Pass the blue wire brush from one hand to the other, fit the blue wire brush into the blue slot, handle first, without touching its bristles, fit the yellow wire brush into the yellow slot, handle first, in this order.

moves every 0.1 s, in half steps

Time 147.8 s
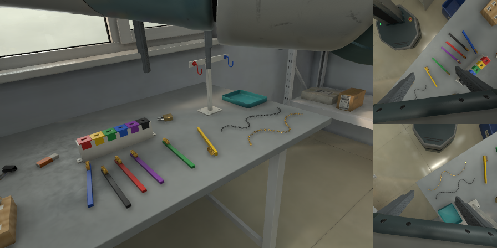C525 R585526436500600500401500510128e653469385 L489523379500600500400500510128e431475320

R503498497 L502498499500500500460
L496502495500498500460
L488508495500496500460
L469522492500492500460
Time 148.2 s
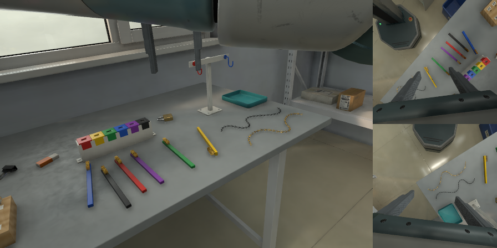C525 R585526437500600500401500510128e653469385 L488524379500600500400500509073e431476320

R500498497 L447540490500488500460
L423558487500484500479
L403572482500478500500
L391580480501476502500
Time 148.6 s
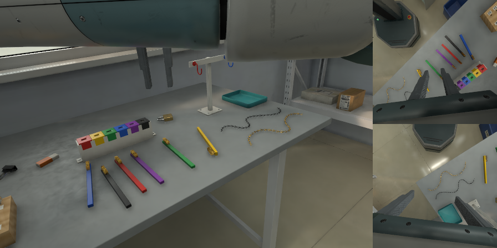C525 R585526437500600500401500510128e653469385 L476533378501600500400501500038e428486312

L385586480501474502500
L384586481501474502500e495572423
L382588479500474503500e498560423
R503498497 L381588481500474503500e499542425
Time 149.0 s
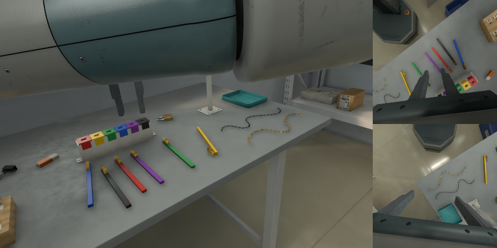C525 R585526437500600500401500510128e653469385 L458547375501600500401501486038e427499300

L381588481500472503500e501534433
L381586481501472502500
L381586481503472503500
L387582481503476503500
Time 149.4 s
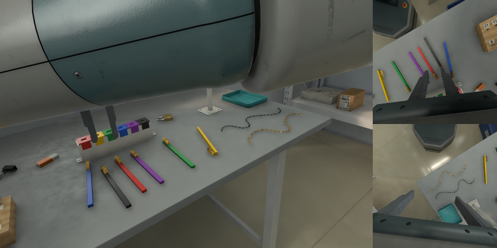C525 R585526436500600500401500510128e653469385 L439561372501600500404501471038e427505289

L395576482501478504500
L416560485500482503500
L438542489501486502500e502510493
L464526494
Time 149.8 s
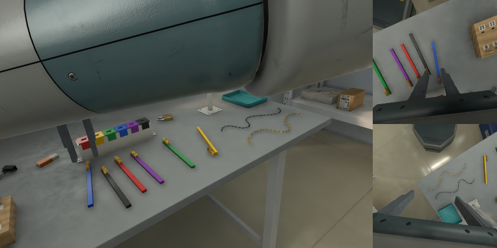C525 R585526437500600500401500510128e653469385 L426571370501600500407501462038e428506285

hold
L493502498501498502500
hold
hold
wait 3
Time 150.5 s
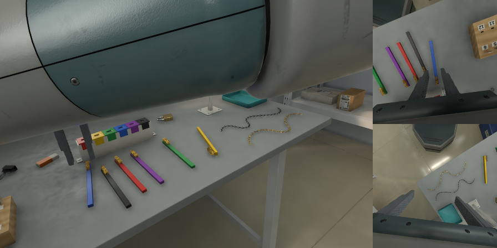C525 R585526437500600500401500510128e653469385 L424572370500600500408500461038e428508284

L503496497
hold
L503494497
L503496497
L503496497
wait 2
L503506497
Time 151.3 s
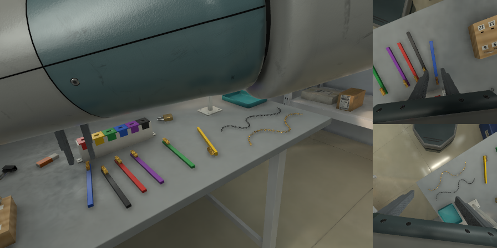C525 R585526436500600500401500510128e653469385 L424572370500600500408500461038e428508284

L503520497
L503544497
L502564499
L500572500
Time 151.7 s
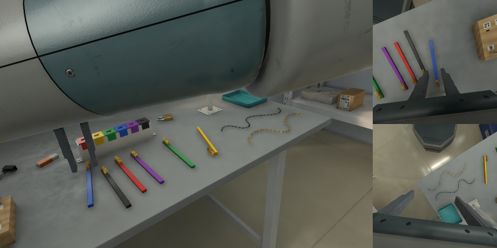C525 R585526436500600500401500510128e653469385 L425579370500600500408500461038e428507284

L500568500
L502550499
L502532499
L502516499e498490507
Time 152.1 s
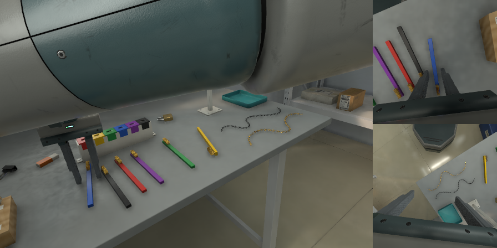C525 R585526437500600500401500510128e653469385 L425588370500600500408500461038e428506285

Le498488507
hold
hold
hold
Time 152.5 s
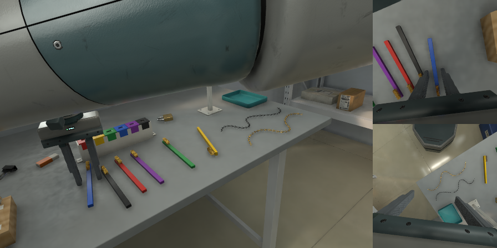C525 R585526436500600500401500510128e653469385 L425588370500600500408500461038e428505286

L502496499500500500462
hold
hold
L502498496
hold
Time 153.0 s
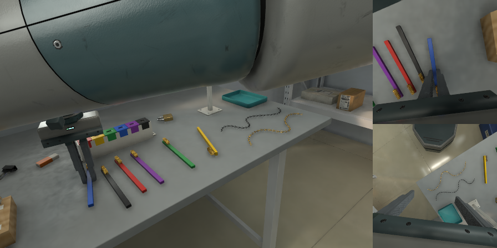C525 R585526437500600500401500510128e653469385 L425588370500600500408500461011e428505286

hold
hold
L502484499
L504470499500498500500
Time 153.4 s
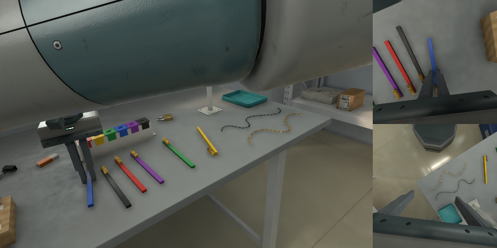C525 R585526437500600500401500510128e653469385 L425588370500600500408500461011e428505286

L511448501
L522432505500496500500
L544426512500494500500
L569432522500494500500e496488527
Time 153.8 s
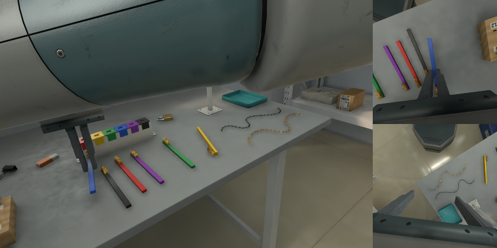C525 R585526436500600500401500510128e653469385 L428578371500600501409501459011e428504285

L600450533500494500500e496484548
L620466542500494500500
L635478548500494500500
L642484550500492500500
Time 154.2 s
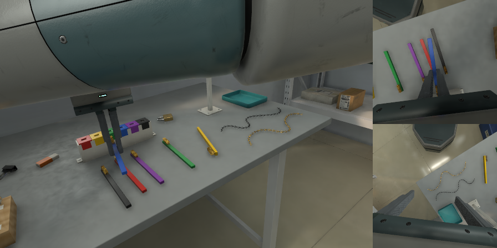C525 R585526437500600500401500510128e653469385 L446573378499600501411500455011e427501293

L645486547499492498500
L647488548500492497500
L647492548500492497500
L647496548
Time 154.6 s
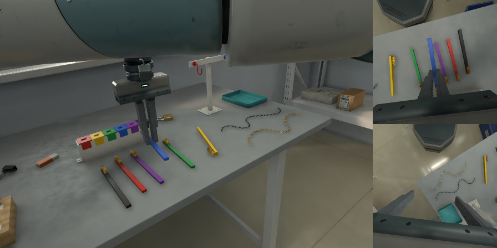C525 R585526437500600500401500510128e653469385 L469571386499600500413499451011e428492310

L647500548500494497500
L645504550502494499500
L645506550502492499500
L647508548502492499500e565460644
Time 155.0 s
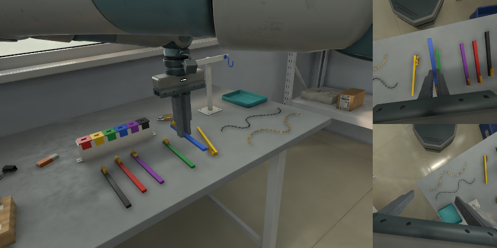C525 R585526437500600500401500510128e653469385 L491572394499600500414499448011e434485331

L647510548500492497500e575462644
L642512547e584468639
L629518543499494498500
L611526537500494500500
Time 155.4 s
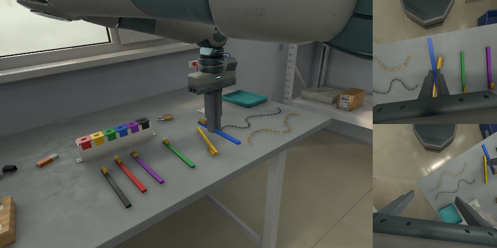C525 R585526437500600500401500510128e653469385 L512575402499600500416499445011e446479353

L582538528502494499500
L554550517502494499500
L531556508
L513554502
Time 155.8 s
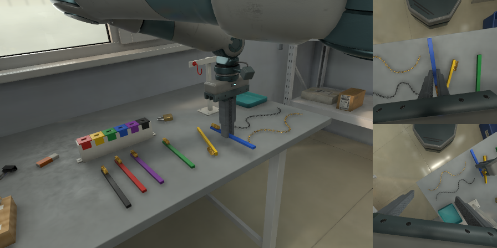C525 R585526437500600500401500510128e653469385 L521583405500600500418500443011e454481364

L506544500
L502530499
L502518499
L502510499
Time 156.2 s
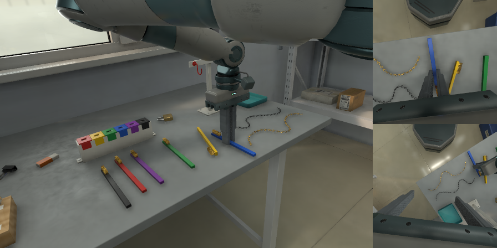C525 R585526437500600500401500510128e653469385 L521588405500600500418500443011e455484365

hold
hold
hold
R496504493501498502500 L502498499500500500515
R489512483504494502460
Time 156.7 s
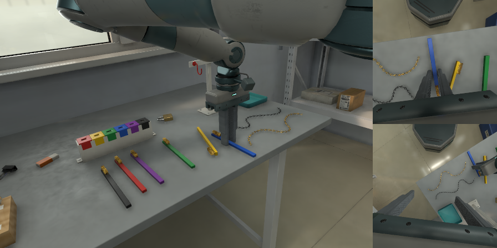C525 R585527436500600500400500510128e653469385 L521588405500600500418500443026e455485365

R474526470508488503460
R460540456512482505460
R445554439514476507460 L503494497
R432566429518472508460 L503490497
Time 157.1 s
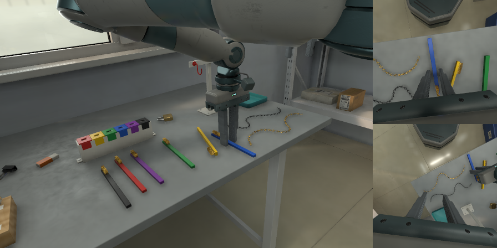C525 R578533430497600506400497500039e655471386 L521588405500600500418500443026e455485365

R424574420519470510488 L502478499e500484500
R419576417520468512500 L499462498
R419578414520466512500 L492442497
R419578414521466509500 L481428493
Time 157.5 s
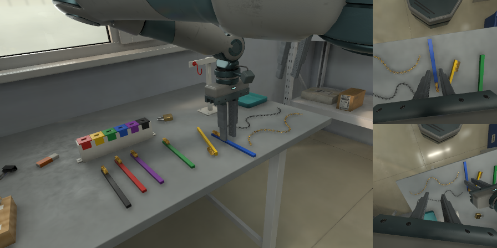C525 R565545418490598517402493482038e655477387 L520582405500600500418500443026e455482364

R419578414521466509500 L460426487
R417576415522468507500 L438430482
R419576414524468506500 L411442476
R419576414525468505500 L394452472
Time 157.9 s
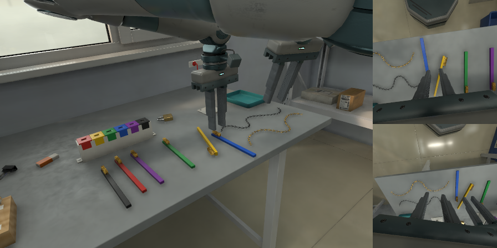C525 R553558405484595526407494464038e649484387 L510572403500600501418501443026e447479355

R419576414525468505500 L393462470
R420574416524468503500 L403470472e451506415
R427568423522472505500 L427476479e467504436
R437560433520474504500 L449484486
